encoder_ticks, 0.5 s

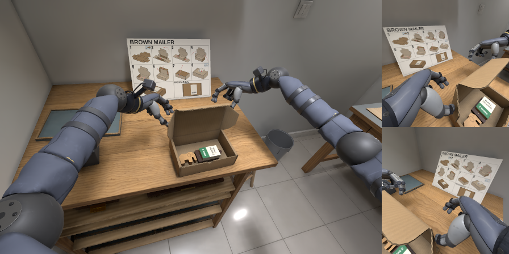R joints 79 22 -60 42 96 -61 3, 747 -121 995, -15 54 -83, 95 30 2, 63, tips 15 8 124, 24 86 125, 6 85 125, -10 40 66, -21 39 60. L joints 87 31 -88 56 123 -47 5, 710 104 994, -19 -60 -78, -95 32 -2, 48, tips 15 -14 125, 24 -78 126, 6 -77 125, -10 -40 66, -21 -39 59. Torso joints 656. Base. Camera 229 212 1437, 66 -28 -70, -29 -95 11
2946,2296,1370,2523,3140,1356,2080,63,15,8,124,24,86,125,6,85,125,-10,40,66,-21,39,60,3037,2402,1046,2688,3451,1510,2104,48,15,-14,125,24,-78,126,6,-77,125,-10,-40,66,-21,-39,59,656,0,0,2048

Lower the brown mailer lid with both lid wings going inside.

2944,2296,1369,2531,3137,1358,2087,63,15,8,124,24,86,125,6,85,125,-10,40,66,-21,39,60,2978,2342,1138,2581,3550,1399,1978,44,15,-17,124,24,-76,126,6,-76,124,-10,-40,67,-21,-39,60,656,0,0,2048
